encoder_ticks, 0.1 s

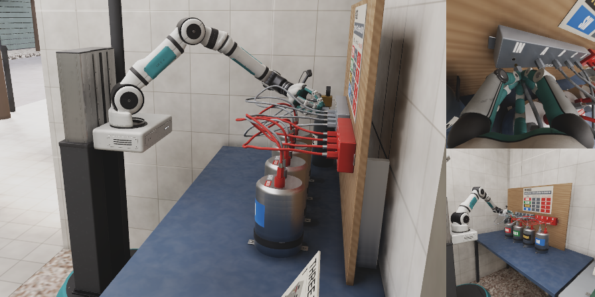R joints -31 40 86 -91 55 -119, 787 205 293, 83 -45 -32, -56 -69 -47, 10, tips 0 -10 146, 11 -3 146, 9 11 146, -9 11 146, -11 -4 146. Torso joints 605. Base. Camera 792 -1510 635, -22 93 -29, 97 23 0
1690,2497,3027,1015,2675,688,10,0,-10,146,11,-3,146,9,11,146,-9,11,146,-11,-4,146,605,0,0,2048

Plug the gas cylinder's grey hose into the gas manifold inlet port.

1690,2497,3027,1016,2675,688,0,0,2,139,-6,3,135,-2,-3,135,2,-3,136,6,1,135,605,0,0,2048
